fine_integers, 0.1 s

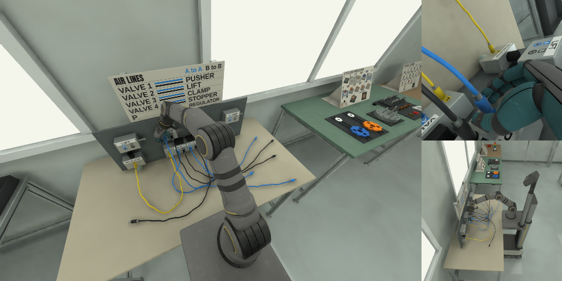R 597 141 220, 33 -23 -92, 0 97 -25, 23, tips 14 22 104, 20 58 106, 7 58 105. Base. Camera 14 127 759, 64 -28 -72, -40 -92 0
59654,14070,22040,-533,27896,-3503,2344,1396,2179,10430,1977,5784,10560,688,5783,10530,0,0,0

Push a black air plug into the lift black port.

59438,14129,22290,-535,27891,-3502,2347,1316,2175,10433,2001,5756,10558,548,5774,10527,-6,-4,-1
